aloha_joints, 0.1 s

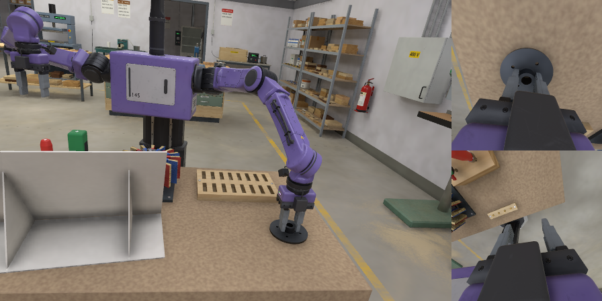R joints 147 80 58 126 -20 -131 95, 369 -315 288, 0 0 -100, -1 -100 0, 61. L joints 109 38 6 50 -3 -67 5, 564 548 24, 0 0 -100, 17 -99 0, 33. Torso joints 781. Base. Camera 1295 350 515, -93 -2 -36, -6 99 10
[1.899, 0.664, 0.107, 0.880, -0.046, -1.168, 0.088, 0.35, 2.574, 1.392, 1.007, 2.192, -0.351, -2.295, 1.652, 0.65, 0.781, 0.000, 0.000, 0.000]

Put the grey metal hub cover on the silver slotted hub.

[2.088, 0.661, 0.039, 1.010, -0.073, -1.209, 0.141, 0.24, 2.545, 1.355, 0.972, 2.293, -0.465, -2.123, 1.885, 0.35, 0.781, 0.000, 0.000, 0.000]
